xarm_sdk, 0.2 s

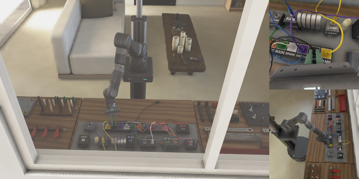R 685 -164 55, 56 15 -81, 26 -97 0, 11. Base. Camera 1991 11 1422, -78 -2 -63, -2 100 0
arm.set_servo_cartesian([685.1, -163.7, 54.6, -179.9, -35.8, 15.0])
arm.set_gripper_position(82)
base.move(0.0, 0.0, 0.0)

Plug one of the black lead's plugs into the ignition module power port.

arm.set_servo_cartesian([685.4, -163.3, 56.5, -179.9, -35.7, 14.9])
arm.set_gripper_position(197)
